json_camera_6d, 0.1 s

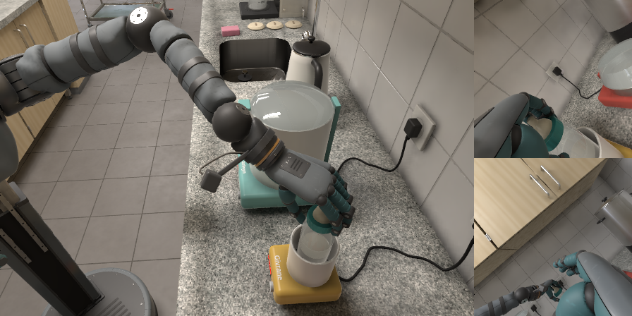R -303 76 358, 66 -54 52, 70 20 -68, 96, tips 15 -12 123, 21 106 124, 4 106 125, -13 107 122, -28 104 102. L 137 108 528, 39 73 56, -75 -11 65, 48, tips 16 -15 124, 21 -77 125, 4 -78 126, -12 -72 122, -28 -73 110. Camera 647, -3 -73 -69
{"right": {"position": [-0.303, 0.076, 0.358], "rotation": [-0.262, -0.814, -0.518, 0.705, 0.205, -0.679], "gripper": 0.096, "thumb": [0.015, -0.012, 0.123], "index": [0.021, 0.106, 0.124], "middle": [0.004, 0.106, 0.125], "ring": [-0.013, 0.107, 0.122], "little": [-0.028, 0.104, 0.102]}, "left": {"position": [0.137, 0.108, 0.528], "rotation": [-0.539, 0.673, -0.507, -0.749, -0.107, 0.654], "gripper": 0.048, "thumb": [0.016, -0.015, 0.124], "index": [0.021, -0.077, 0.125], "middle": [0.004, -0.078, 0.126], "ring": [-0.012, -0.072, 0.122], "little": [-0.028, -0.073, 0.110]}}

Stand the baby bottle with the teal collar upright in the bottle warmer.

{"right": {"position": [-0.303, 0.076, 0.358], "rotation": [-0.264, -0.814, -0.517, 0.704, 0.204, -0.680], "gripper": 0.096, "thumb": [0.015, -0.012, 0.123], "index": [0.021, 0.106, 0.124], "middle": [0.004, 0.106, 0.125], "ring": [-0.013, 0.107, 0.122], "little": [-0.028, 0.104, 0.102]}, "left": {"position": [0.137, 0.118, 0.537], "rotation": [-0.540, 0.672, -0.506, -0.748, -0.107, 0.656], "gripper": 0.033, "thumb": [0.016, -0.035, 0.120], "index": [0.020, -0.065, 0.123], "middle": [0.004, -0.071, 0.123], "ring": [-0.012, -0.072, 0.122], "little": [-0.028, -0.073, 0.110]}}
